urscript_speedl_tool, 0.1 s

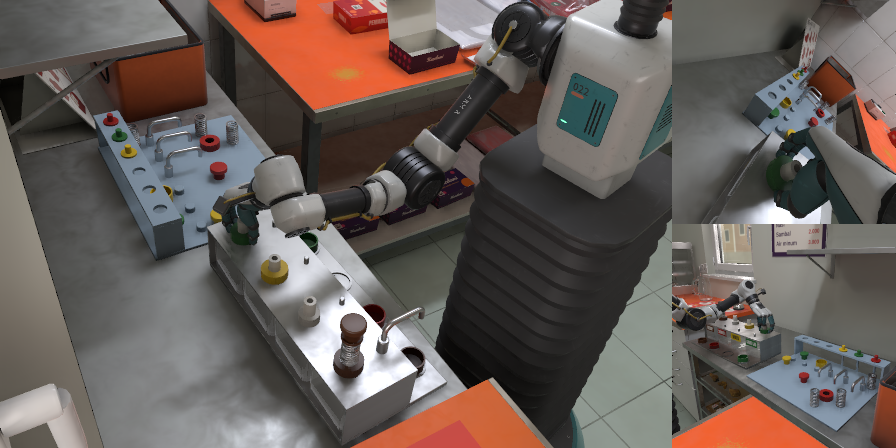R -122 903 972, 0 100 0, -60 0 80, 40, tips 6 20 124, 26 72 125, 8 77 126, -10 43 56, -22 41 51. Base. Camera 1834, 5 67 74, 100 -7 0

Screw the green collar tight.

speedl(in_tool([0.000, 0.000, 0.000, 0.00, 0.00, 0.00]), a=5)
rq_move(189)
set_thumb([0.007, -0.011, 0.010])
set_index([-0.001, 0.010, 0.010])
set_middle([-0.005, 0.010, 0.010])
set_ring([0.000, 0.000, 0.000])
set_little([0.000, 0.000, 0.000])
set_base([0.000, 0.000, 0.00])
